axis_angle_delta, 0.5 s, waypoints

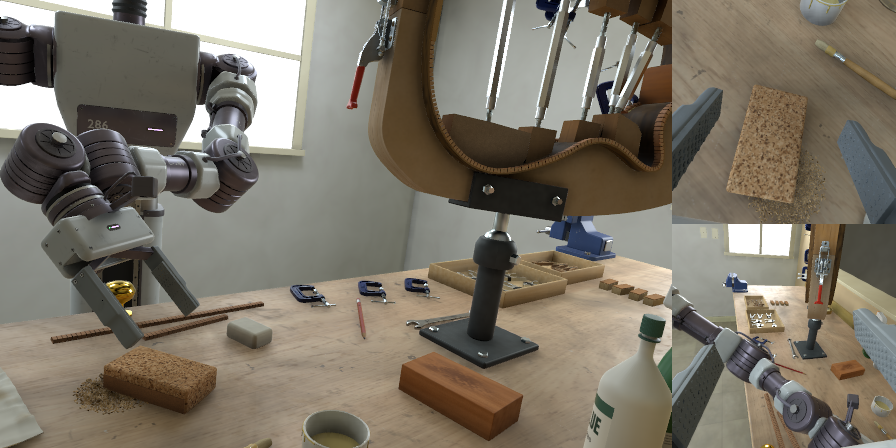R 435 -187 478, 6 100 -7, 94 -3 34, 104. L 665 0 87, 52 54 -67, 72 -69 0, 92. Camera 1219 -80 326, -87 45 -20, 43 89 12

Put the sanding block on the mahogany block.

right position: 0.0 -0.1 0.0
left position: 0.2 0.0 -2.9; rotation: -0.20 -0.38 -0.90 1.1; gripper: 8.2
